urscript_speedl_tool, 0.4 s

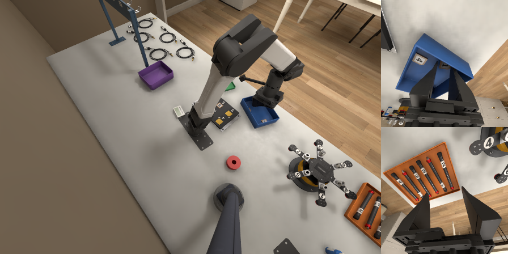R 628 506 -5, 3 100 4, -51 -2 86, 75. L 317 608 446, 12 99 -13, 74 0 68, 30. Camera 625, 0 89 46, 100 0 0

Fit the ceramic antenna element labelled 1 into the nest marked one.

speedl(in_tool([0.000, 0.000, 0.000, 0.00, 0.00, 0.00]), a=5) # right
rq_move(0) # right
speedl(in_tool([-0.001, 0.002, 0.000, 0.00, 0.00, 0.00]), a=5) # left
rq_move(179) # left
